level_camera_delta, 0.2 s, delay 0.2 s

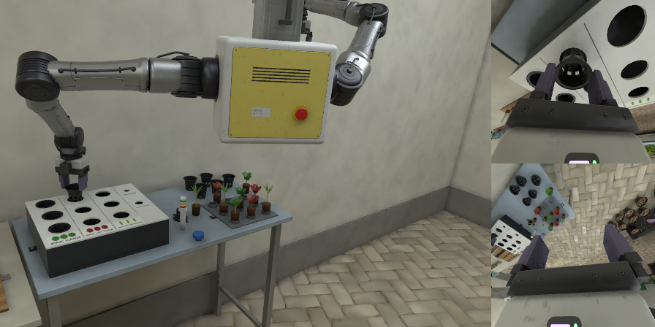R 214 52 1690, 0 100 0, 98 0 20, 94. L -559 552 1242, 0 100 2, 99 0 -15, 55. Base. Camera 706, 2 33 94, 100 -7 0

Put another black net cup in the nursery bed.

R500500500 L500540500499500500516 B500500500
